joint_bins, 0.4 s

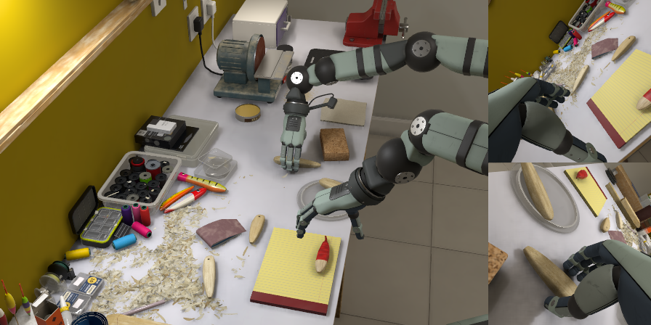R joints 94 14 34 34 -3 -67 -97, 632 -158 15, 0 0 -100, 0 100 0, 42, tips 12 12 104, 17 67 106, 4 67 105, -11 67 102. L joints 152 47 36 121 52 2 -25, 492 255 184, 0 0 -100, -100 0 0, 81, tips 13 10 103, 18 -89 104, 3 -89 105, -11 -90 102. Torso joints 621. Camera 416 1049 920, 22 -77 -60, -97 -26 -3

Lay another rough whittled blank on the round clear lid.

129 128 128 128 128 128 128 87 128 132 128 128 122 128 128 123 128 128 123 128 128 128 128 128 128 128 128 255 128 128 128 128 128 128 128 128 128 128 128 128 128
